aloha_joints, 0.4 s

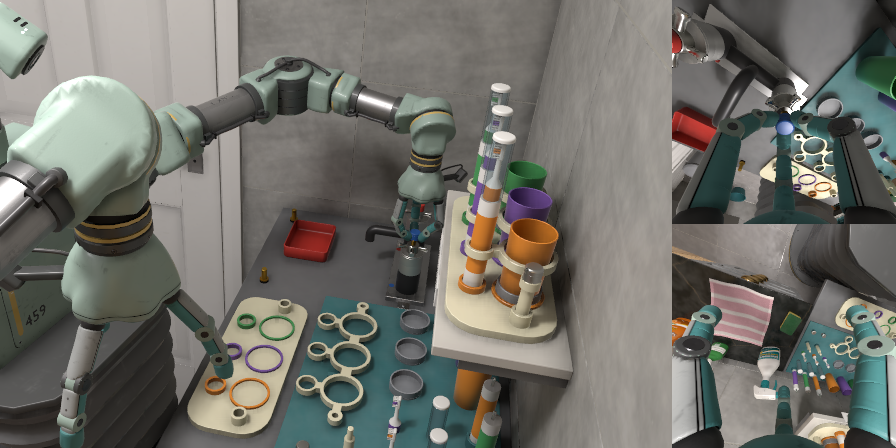R joints 122 38 -77 111 -107 140 119, 360 -162 396, 0 0 -100, 0 100 0, 142, tips 0 -82 147, 71 41 147, -71 41 147. L joints 117 71 -124 77 -111 102 -42, 456 574 151, 0 0 -100, 98 -21 0, 14, tips 0 16 146, 12 -7 145, -12 -7 145. Torso joints 408. Base. Camera 669 -507 841, -28 80 -53, 93 37 7
[2.049, 1.245, -2.160, 1.337, -1.945, 1.774, -0.725, 0.10, 0.000, 0.016, 0.146, 0.012, -0.007, 0.145, -0.012, -0.007, 0.145, 2.123, 0.657, -1.345, 1.935, -1.865, 2.436, 2.076, 1.00, 0.000, -0.082, 0.147, 0.071, 0.041, 0.147, -0.071, 0.041, 0.147, 0.408, 0.000, 0.000, 0.000]

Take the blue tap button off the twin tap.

[2.053, 1.163, -2.152, 1.224, -1.922, 1.821, -0.787, 0.00, 0.000, 0.002, 0.139, -0.002, 0.005, 0.136, 0.002, 0.005, 0.136, 2.123, 0.657, -1.346, 1.934, -1.865, 2.435, 2.075, 1.00, 0.000, -0.082, 0.147, 0.071, 0.041, 0.147, -0.071, 0.041, 0.147, 0.408, 0.000, 0.000, 0.000]
